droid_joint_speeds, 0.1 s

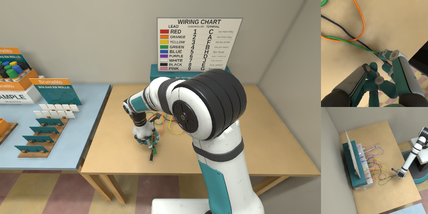R joints -36 25 109 -6 59 -126, 434 248 883, -12 -20 -97, -96 25 7, 27, tips 0 24 107, 28 -9 148, 17 23 147, 5 -11 124, 24 9 78. Torso joints 608. Base. Head 0 45. Camera 23 189 1557, 71 0 -71, 0 -100 0

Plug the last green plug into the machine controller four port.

[0.12, -0.04, -0.10, 0.25, 0.13, 1.06, 0.78, 0.000, 0.000, 0.000, 0.000, 0.000, 0.000, 0.000, 0.000, 0.000, 0.000, 0.000, 0.000, 0.000, 0.000, 0.000, 0.000, 0.000, 0.000, 0.00, 0.00, 0.00]
